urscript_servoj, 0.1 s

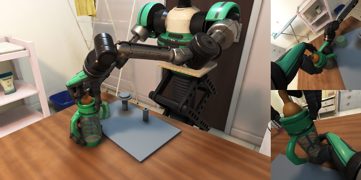R joints 53 11 -48 59 -116 31 -144, 658 64 23, 0 79 -62, 100 0 0, 59, tips 15 10 124, 24 84 126, 6 84 125, -11 42 56, -22 42 51. L joints 83 13 -51 41 84 -80 -55, 657 70 159, -1 -2 -100, -25 97 -1, 64, tips 15 -7 124, 24 -87 125, 6 -87 125, -10 -43 56, -22 -42 51. Torso joints 239. Base. Camera 920 577 461, -62 -66 -42, -73 69 -1
servoj([0.9179, 0.1972, -0.8441, 1.0370, -2.0320, 0.5332, -2.5216]) # right
rq_move(98) # right
set_thumb([0.015, 0.010, 0.124]) # right
set_index([0.024, 0.084, 0.126]) # right
set_middle([0.006, 0.084, 0.125]) # right
set_ring([-0.011, 0.042, 0.056]) # right
set_little([-0.022, 0.042, 0.051]) # right
servoj([1.4572, 0.2233, -0.8822, 0.7143, 1.4742, -1.4023, -0.9634]) # left
rq_move(84) # left
set_thumb([0.015, -0.007, 0.124]) # left
set_index([0.024, -0.087, 0.125]) # left
set_middle([0.006, -0.087, 0.125]) # left
set_ring([-0.010, -0.043, 0.056]) # left
set_little([-0.022, -0.042, 0.051]) # left
set_torso([0.239])
set_base([0.000, 0.000, 0.0000])

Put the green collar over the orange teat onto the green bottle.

rq_move(137) # right
set_thumb([0.018, 0.047, 0.116]) # right
set_index([0.022, 0.064, 0.123]) # right
set_middle([0.006, 0.065, 0.121]) # right
set_ring([-0.010, 0.042, 0.056]) # right
set_little([-0.021, 0.041, 0.052]) # right
servoj([1.3737, 0.3431, -0.9093, 1.0131, 1.3419, -1.2724, -0.5363]) # left
rq_move(73) # left
set_thumb([0.015, -0.004, 0.124]) # left
set_index([0.024, -0.090, 0.125]) # left
set_middle([0.006, -0.090, 0.125]) # left
set_base([0.000, 0.000, -0.0002])
